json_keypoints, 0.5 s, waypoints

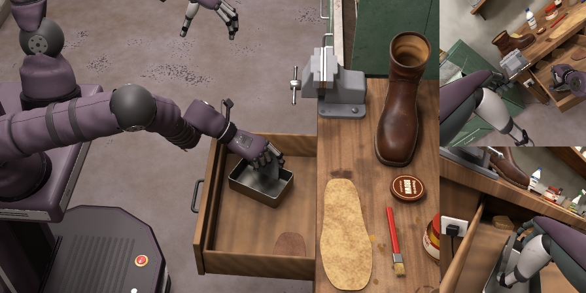R 661 103 68, 32 12 -94, 89 -38 26, 50, tips 15 -3 140, 15 87 140, 7 37 66, -9 36 58, -23 35 52. L 491 291 374, 0 0 -100, -100 0 0, 114, tips 15 24 137, 21 -109 141, 4 -109 140, -13 -110 136, -28 -111 118. Camera 752 -1003 1322, -13 67 -73, 99 12 -7
{"right": {"points": [622.1, 88.5, 180.2, 629.8, 116.7, 58.7, 692.1, 90.1, 76.7], "thumb": [14.7, -2.9, 139.9], "index": [15.5, 87.0, 140.3], "middle": [6.5, 37.3, 66.0], "ring": [-9.1, 36.1, 57.9], "little": [-22.7, 35.1, 51.9]}, "left": {"points": [491.0, 291.0, 493.6, 423.7, 290.9, 373.7, 557.9, 290.8, 373.5], "thumb": [15.0, 24.4, 137.4], "index": [21.1, -109.3, 140.6], "middle": [4.0, -109.3, 140.5], "ring": [-12.6, -110.0, 135.9], "little": [-28.1, -111.1, 118.1]}}

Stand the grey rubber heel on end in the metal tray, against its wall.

{"right": {"points": [622.4, 89.9, 172.3, 638.0, 115.7, 52.9, 686.8, 94.9, 67.5], "thumb": [15.4, 12.1, 140.3], "index": [16.1, 71.8, 139.1], "middle": [6.6, 36.9, 66.2], "ring": [-9.1, 35.3, 58.4], "little": [-22.7, 35.1, 51.8]}, "left": {"points": [490.9, 291.0, 493.5, 423.7, 291.0, 373.6, 557.9, 290.9, 373.5]}}
